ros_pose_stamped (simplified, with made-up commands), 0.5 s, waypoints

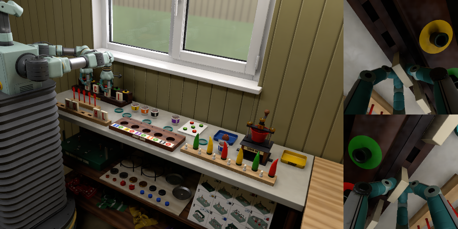R 644 -49 86, 1 2 -100, -100 -6 -1, 7, tips 0 -16 145, 4 8 143, -6 7 143. L 638 151 87, 1 0 -100, 100 3 1, 7, tips 0 16 145, 5 -8 142, -5 -8 143. Base. Camera -696 -1445 809, 77 48 -42, 56 -83 7
right_pose: {position: {x: 0.6442, y: -0.0491, z: 0.0862}, orientation: {x: -0.728, y: 0.686, z: 0.005, w: 0.010}}
right_gripper: {position: 0.0069}
right_thumb: {thumb_x: 0.0000, thumb_y: -0.0162, thumb_z: 0.1455}
right_index: {index_x: 0.0040, index_y: 0.0076, index_z: 0.1432}
right_middle: {middle_x: -0.0059, middle_y: 0.0075, middle_z: 0.1425}
left_pose: {position: {x: 0.6381, y: 0.1512, z: 0.0865}, orientation: {x: 0.696, y: 0.718, z: 0.006, w: 0.004}}
left_gripper: {position: 0.0070}
left_thumb: {thumb_x: 0.0000, thumb_y: 0.0161, thumb_z: 0.1455}
left_index: {index_x: 0.0050, index_y: -0.0078, index_z: 0.1420}
left_middle: {middle_x: -0.0048, middle_y: -0.0077, middle_z: 0.1428}
base: {forward: 0.0000, left: 0.0000, turn_left: 0.000}

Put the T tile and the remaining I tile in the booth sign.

right_pose: {position: {x: 0.6432, y: -0.0506, z: 0.1168}, orientation: {x: -0.728, y: 0.686, z: 0.005, w: 0.009}}
right_gripper: {position: 0.0242}
right_thumb: {thumb_x: 0.0000, thumb_y: -0.0268, thumb_z: 0.1460}
right_index: {index_x: 0.0171, index_y: 0.0133, index_z: 0.1451}
right_middle: {middle_x: -0.0160, middle_y: 0.0121, middle_z: 0.1444}
left_pose: {position: {x: 0.6352, y: 0.1496, z: 0.1189}, orientation: {x: 0.696, y: 0.718, z: 0.006, w: 0.004}}
left_gripper: {position: 0.0245}
left_thumb: {thumb_x: 0.0000, thumb_y: 0.0267, thumb_z: 0.1462}
left_index: {index_x: 0.0160, index_y: -0.0125, index_z: 0.1438}
left_middle: {middle_x: -0.0170, middle_y: -0.0135, middle_z: 0.1447}
base: {forward: -0.0001, left: -0.0002, turn_left: 0.000}
